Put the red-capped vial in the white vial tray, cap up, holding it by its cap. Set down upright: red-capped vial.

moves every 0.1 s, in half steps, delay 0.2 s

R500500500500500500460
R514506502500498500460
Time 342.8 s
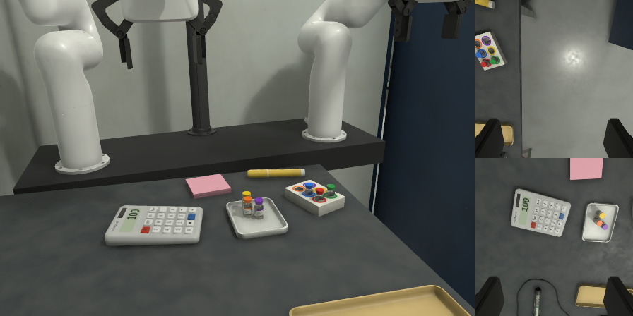C521 R476512389500600500596500527089e398441461 L581508417500600500596500528089e613459517

R537514507500496500460
R565524515500492500460
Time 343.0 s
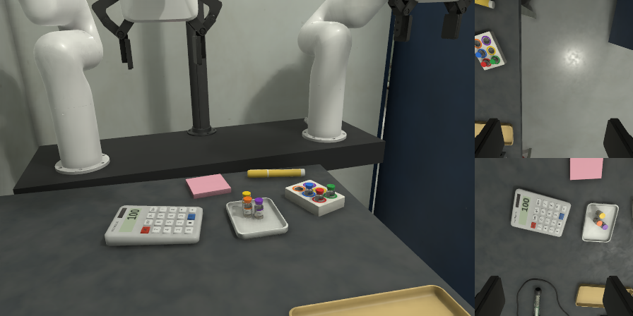C521 R477513389500600500596500527076e398441461 L581508417500600500596500528089e613459517

R585532519500492500463
R594540519500492500500
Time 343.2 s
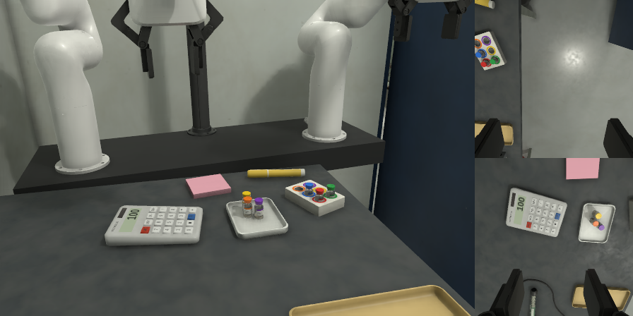C521 R482515390500600500595500530037e403440460 L581508417500600500596500528089e613459517

R598546519500492500500
R596548520499492498500
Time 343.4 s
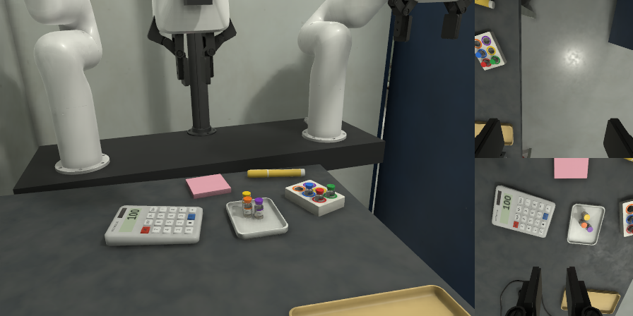C521 R491518392500600500595500532020e410441460 L581508417500600500596500527089e613459517

R596550520499492498500
R596554520499492498500
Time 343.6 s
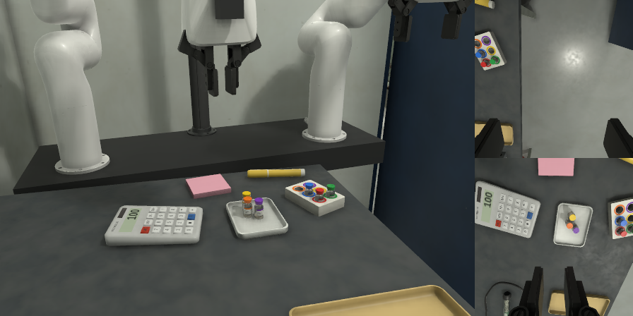C521 R501523394500600500594500535020e419442459 L581508417500600500596500527089e613459517

R594558519500492500500
R588564517500492500500
